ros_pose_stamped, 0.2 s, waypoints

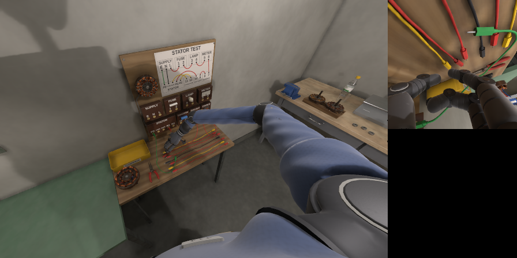R 815 -41 53, 0 70 -71, -92 29 28, 1, tips 0 -36 171, 15 -2 169, -15 -25 119. Base. Head -20 45. Camera 135 -34 931, 66 -23 -72, -34 -94 0
pose: {position: {x: 0.8147, y: -0.0412, z: 0.0529}, orientation: {x: -0.507, y: 0.774, z: 0.316, w: 0.208}}
gripper: {position: 0.0005}
thumb: {thumb_x: 0.0000, thumb_y: -0.0365, thumb_z: 0.1705}
index: {index_x: 0.0152, index_y: -0.0018, index_z: 0.1691}
middle: {middle_x: -0.0152, middle_y: -0.0252, middle_z: 0.1195}
base: {forward: 0.0000, left: 0.0000, turn_left: 0.000}
head: {pan: -0.342, tilt: 0.792}

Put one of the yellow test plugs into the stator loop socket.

pose: {position: {x: 0.8142, y: -0.0385, z: 0.0416}, orientation: {x: -0.508, y: 0.773, z: 0.319, w: 0.208}}
gripper: {position: 0.0009}
thumb: {thumb_x: 0.0000, thumb_y: -0.0368, thumb_z: 0.1706}
index: {index_x: 0.0152, index_y: -0.0017, index_z: 0.1691}
middle: {middle_x: -0.0152, middle_y: -0.0253, middle_z: 0.1200}
